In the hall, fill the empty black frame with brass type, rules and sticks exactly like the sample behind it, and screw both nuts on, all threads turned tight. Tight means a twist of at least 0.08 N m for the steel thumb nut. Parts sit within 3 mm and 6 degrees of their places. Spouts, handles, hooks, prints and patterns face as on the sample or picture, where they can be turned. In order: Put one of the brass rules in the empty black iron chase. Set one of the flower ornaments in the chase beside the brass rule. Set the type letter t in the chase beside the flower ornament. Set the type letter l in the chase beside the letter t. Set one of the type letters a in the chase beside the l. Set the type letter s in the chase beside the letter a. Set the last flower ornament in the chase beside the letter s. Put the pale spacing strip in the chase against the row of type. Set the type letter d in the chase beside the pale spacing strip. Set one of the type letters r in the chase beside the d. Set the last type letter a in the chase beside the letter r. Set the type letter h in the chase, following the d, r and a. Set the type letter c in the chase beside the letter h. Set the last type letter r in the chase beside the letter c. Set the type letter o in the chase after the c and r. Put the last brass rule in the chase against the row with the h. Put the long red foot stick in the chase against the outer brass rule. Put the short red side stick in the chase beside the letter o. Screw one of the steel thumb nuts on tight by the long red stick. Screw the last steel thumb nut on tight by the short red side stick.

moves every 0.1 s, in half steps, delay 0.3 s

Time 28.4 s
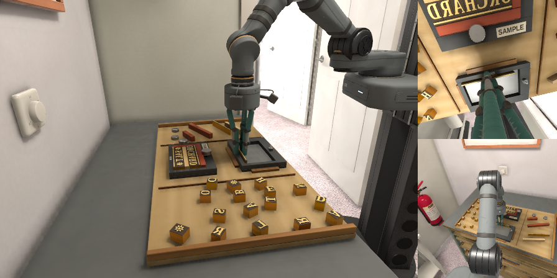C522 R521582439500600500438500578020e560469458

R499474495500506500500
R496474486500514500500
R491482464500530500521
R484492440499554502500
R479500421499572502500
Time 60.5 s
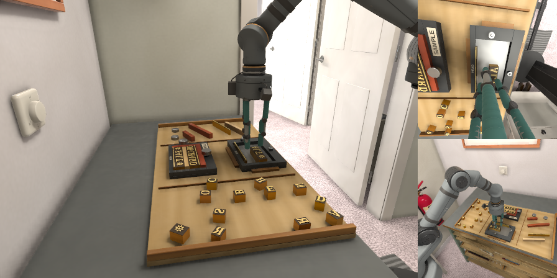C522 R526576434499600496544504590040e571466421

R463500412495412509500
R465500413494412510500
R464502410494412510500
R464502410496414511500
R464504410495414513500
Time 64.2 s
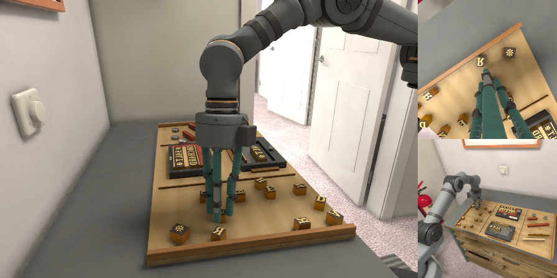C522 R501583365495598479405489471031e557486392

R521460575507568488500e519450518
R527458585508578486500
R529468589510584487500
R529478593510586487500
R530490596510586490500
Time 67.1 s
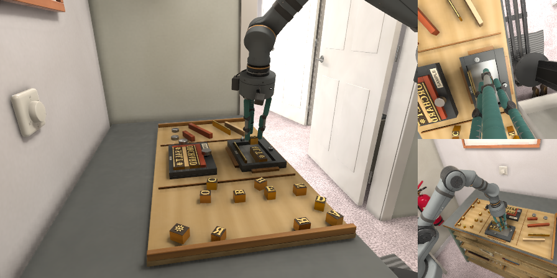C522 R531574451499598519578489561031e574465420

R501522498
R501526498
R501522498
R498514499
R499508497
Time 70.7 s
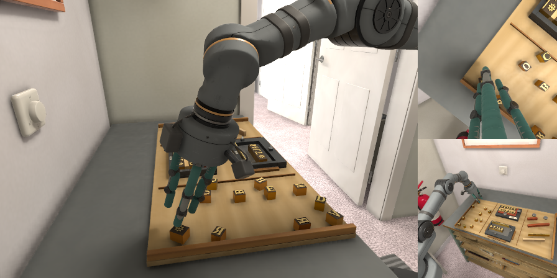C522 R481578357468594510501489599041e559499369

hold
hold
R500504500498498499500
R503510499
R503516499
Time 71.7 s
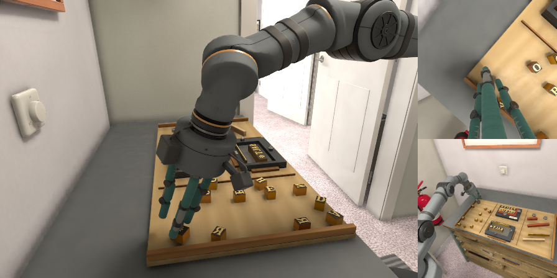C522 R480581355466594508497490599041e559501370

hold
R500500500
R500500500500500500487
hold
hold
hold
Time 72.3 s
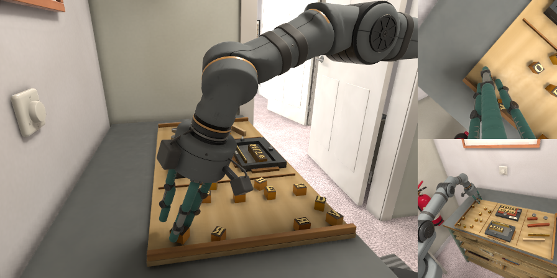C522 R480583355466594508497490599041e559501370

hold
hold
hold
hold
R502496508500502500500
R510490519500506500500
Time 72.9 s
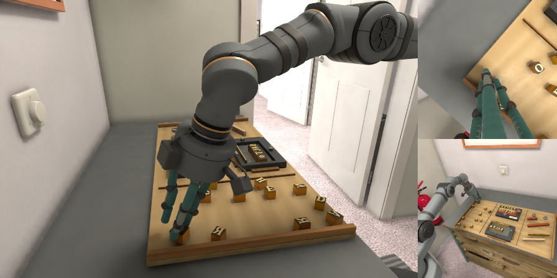C522 R480583355466594508497490599031e559501370

R523474548499514497500
R539458576498520496500
R552452602498526496500
R562456617499530495500
R564470621499532495500e530434548
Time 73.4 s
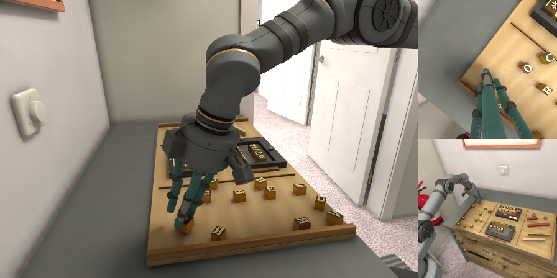C522 R484578365468594511506491599031e561488374

R564484621500534496500
R565494619502534497500
R564500621502534497500
R563502622502534497500
R563502622502534497500
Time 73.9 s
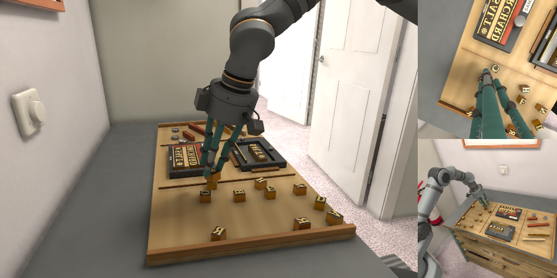C522 R500571397474595518535492593031e570470387

R562504620502532497500
R562506620503532499500
R562508620503532499500
R563510615503532499500
R555508604503530502500
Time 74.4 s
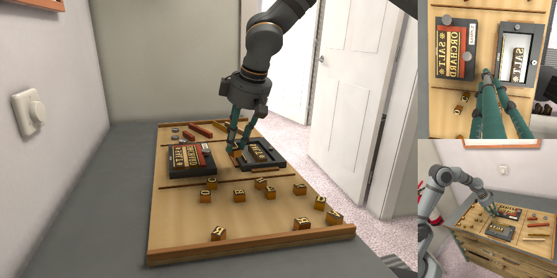C522 R517572430482595526562491578031e575464402

R546506587503524502500
R531502558504516500500
R515502530503508499500
hold
hold
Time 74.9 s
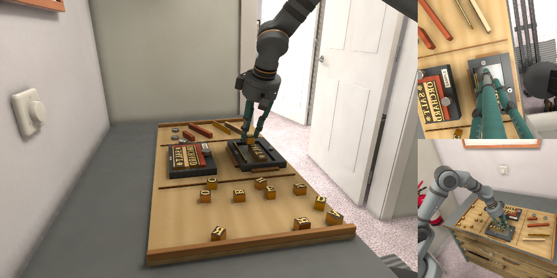C522 R530574456487594531579490561031e578464415

hold
R500498500
hold
R499500502
R496500502502502501500
R496506502
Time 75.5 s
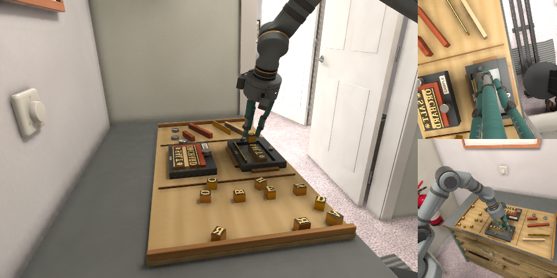C522 R531574457488594532579489560031e578464416

R498514499
R501522498
R501526498
R500522500
R501514498
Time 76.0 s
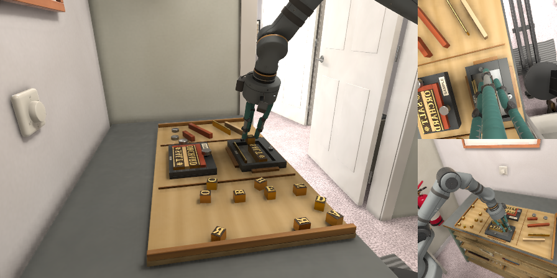C522 R530577457488594533580489559031e577466416

R502506497
R500502496
hold
hold
hold
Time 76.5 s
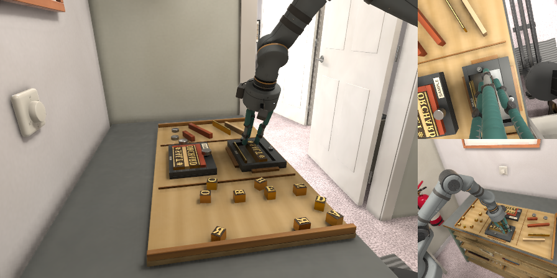C522 R530581457488594533580489559031e575469416

R502500501500500500510
R502500501500500500506
hold
hold
R499496502
R499486509497500501500
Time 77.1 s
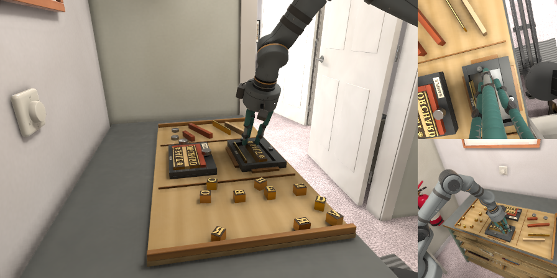C522 R530581457488594533580489559038e576469416

R496472530494502499500
R493464560488506497500
R487468590481510496500
R486484612475512495500
R484500618474512494496
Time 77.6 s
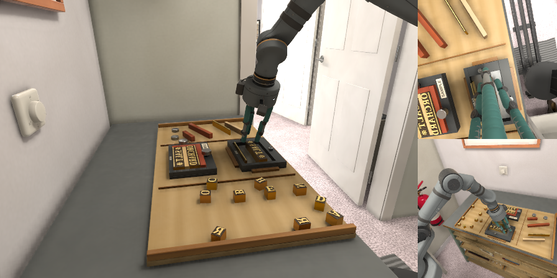C522 R530576461489595530580490559037e576466422

R485508614475512495500
R486514603477510496500
R487524590480508498500
R488534576485508498500
R492530553491506499500
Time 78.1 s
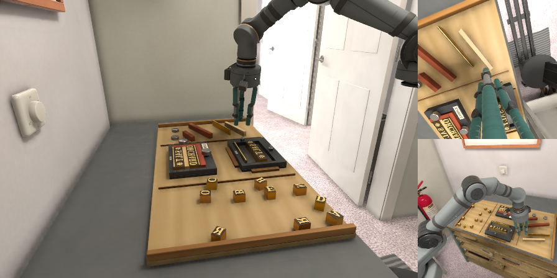C522 R525574490497599510586497551033e571479455

R495520529496504500500
R496508511
R498504503
hold
hold
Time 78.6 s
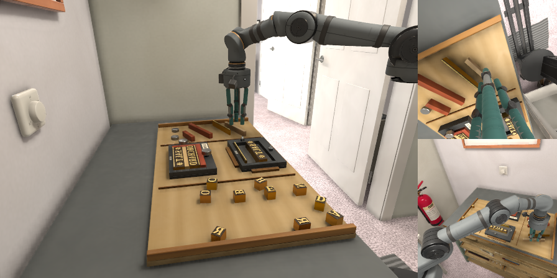C522 R523580505500600499589500546033e571500471

hold
hold
R498504499
R498508496499498502500
R498510496
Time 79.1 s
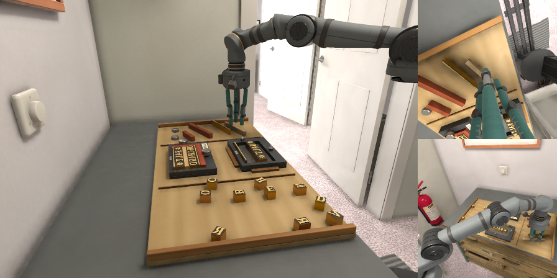C522 R523581505500600500589500546033e571500471

R498510499
hold
R500504500
hold
R500500500500500500481
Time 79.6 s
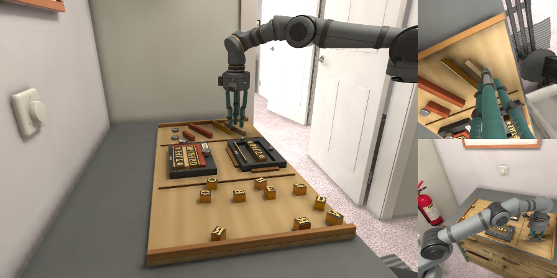C522 R523583504499600499588501547033e571500471

R500500500
hold
hold
hold
hold
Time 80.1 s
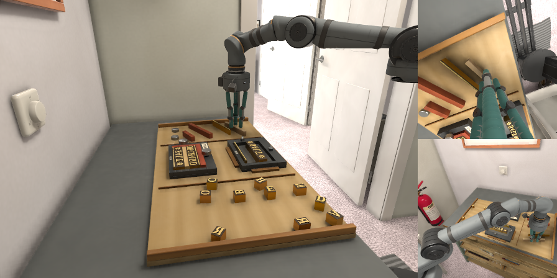C522 R523583504499600499588501547021e571500471

hold
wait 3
R501490494500502500500
R504478481
R511460453500506500500
R519450423500512500500
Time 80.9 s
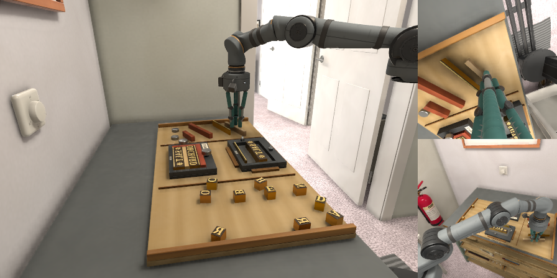C522 R523583504499600499588501547020e571499470

R525458397501516498500e511394421
R530476381499518497500
R532492377499520497500
R533500376498520496500
R532502373498520496500
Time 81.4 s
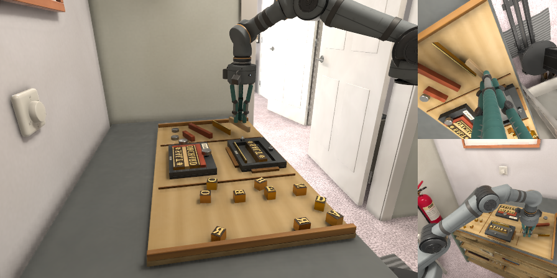C522 R527573486498600500593502538020e573474453

R531504379498518499500
R527506393498516499500
R524506412498514499500
R514504444499510497500
R507504472
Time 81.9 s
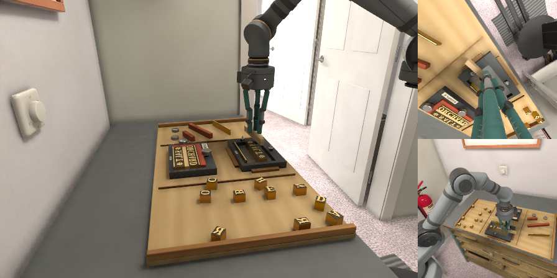C522 R536573453498600500598502520020e578462430

R501502491498502499500
hold
hold
hold
R502500501
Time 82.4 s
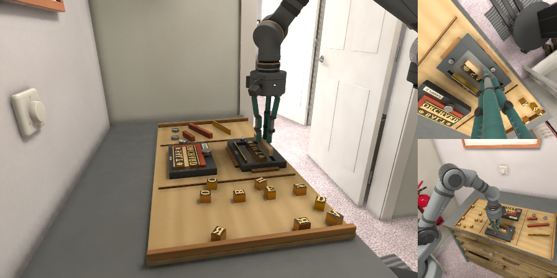C522 R539574442499600499599501514020e578460425

R503504502
R503510502
R500516500
R498518499
R498518499
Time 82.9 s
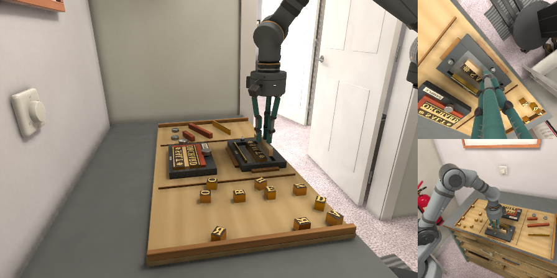C522 R539575443499600499599501514020e578460425

R496514500
R494510499
R488506497
R482502499
R479500500502498501500
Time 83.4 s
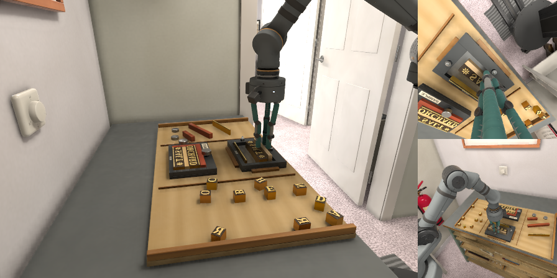C522 R538579442499600499599501514020e576463426

R479500497
R480500495
R479498497
R479500500
R480500498
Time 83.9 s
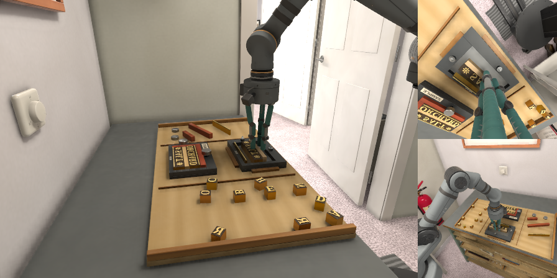C522 R533580442499600500599501515020e573465425

R485500498
R489500498
R497502498
hold
hold
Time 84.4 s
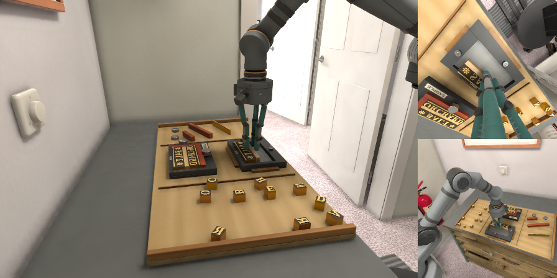C522 R529580441499600500599501515020e571467425

R498502499
hold
hold
R498500499500500500510
R498500499500500500507
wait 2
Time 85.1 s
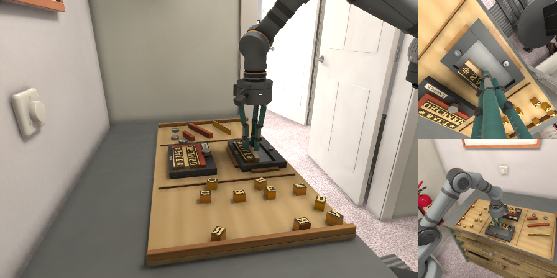C522 R529580441499600500599501514020e571467425

hold
R504498493500496500500
R509494480500488500500
R519488451500468500500
R530486420500450500500
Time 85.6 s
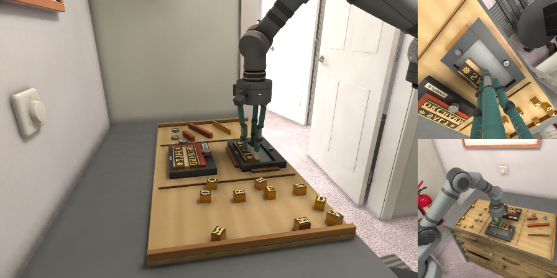C522 R529580441499600500599501515027e571467424

R541488394500434500500
R544494380500424500513
R546498377501422498500
R548500378499422497500
R548504378499422497500
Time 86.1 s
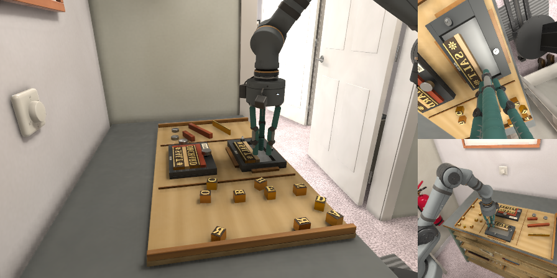C522 R537577421498600500584502555027e577459410

R545508378498422499500
R542512388498430499500
R535512407500442500500
R524510440500462500500
R513504470498482499500
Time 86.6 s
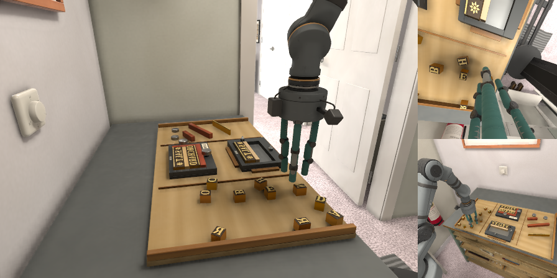C522 R550578388499600500525501597040e582455389

R503502490498494499500
hold
hold
hold
R501506503498502499500
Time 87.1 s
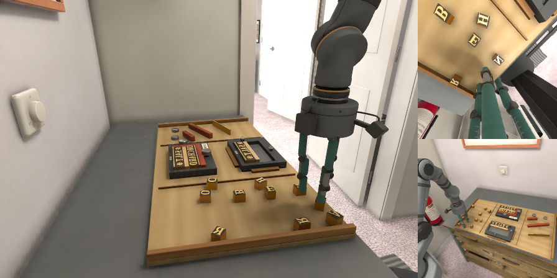C522 R555580377499600500500500600040e584455383

R501512503
R501514503500502500500
R502514501500502500500
R503510499
R500506500
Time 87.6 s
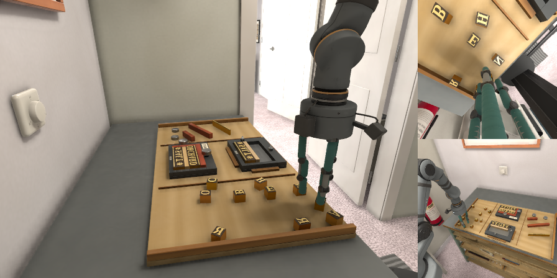C522 R554582377500600499501501600040e582456383

hold
hold
R500500500500500500487
hold
hold
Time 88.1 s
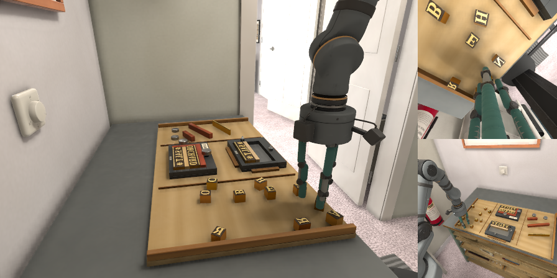C522 R555584377500600499502501600040e581457383

hold
hold
hold
hold
hold
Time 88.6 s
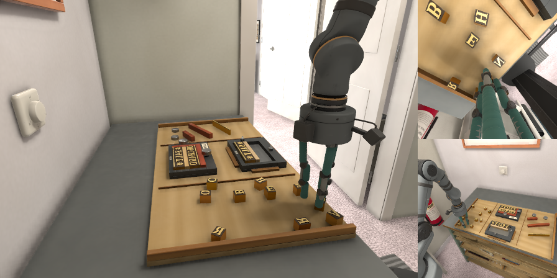C522 R555584377500600499502501600031e581457383

R498486508500504500500
R494470522500510500500
R487456555501526498500
R477450586501540498500
R469464614500552500500
R465486628500560500500
R465500632500562500500
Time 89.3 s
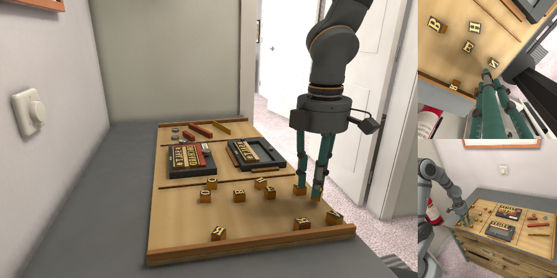C522 R552576385500600499516501599031e585453391

R465504628500560500500
R469506616502556501500
R476506597502546501500
R484506563502530501500
R491504532502516501500
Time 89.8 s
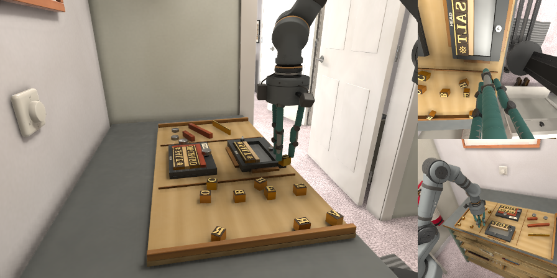C522 R543574419500600498565501576031e580456413

hold
hold
hold
R500498500
R500500500
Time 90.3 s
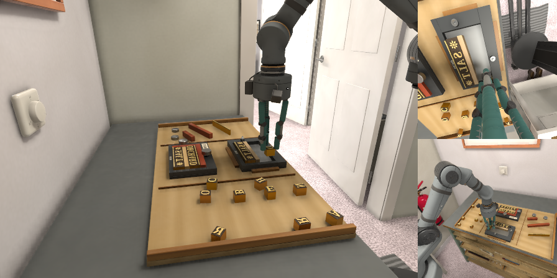C522 R540575431499600499579501561031e578458419

R498508499
R499516497500502500500
R499522497
R498524499
R500520500
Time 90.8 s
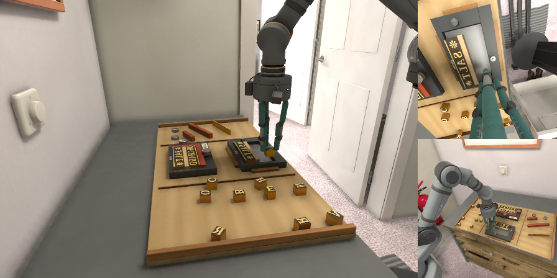C522 R539577431500600499579501561031e577459419

R501514498
R502510497
R500504496
hold
hold
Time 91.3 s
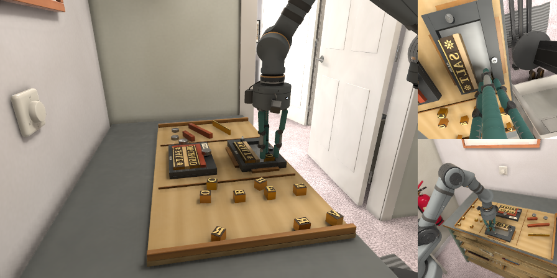C522 R540582431500600499580501561031e574462420

hold
R500502500500500500510
R500502500500500500505
hold
hold
R500492500
